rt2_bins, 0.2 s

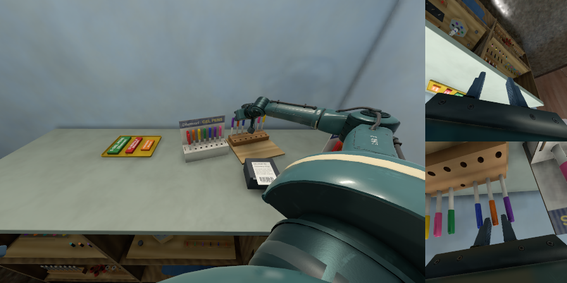R 534 -608 154, 73 -30 -61, 38 93 0, 23. L 467 244 139, 42 -7 -90, 17 99 0, 46. Base. Head -40 36. Camera 97 -56 495, 62 -52 -58, -64 -77 0

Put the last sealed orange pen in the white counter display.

0 130 127 125 128 128 128 203 128 128 128 128 128 128 149 128 128 128 128 128
